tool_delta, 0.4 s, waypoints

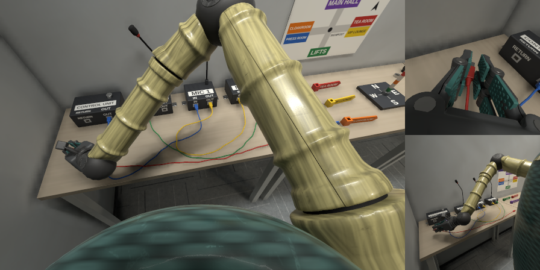R -460 558 366, -76 43 49, 54 0 84, 14. Base. Camera 635, 0 79 61, 100 0 0

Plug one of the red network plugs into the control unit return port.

R512533527454501522486 B500500500
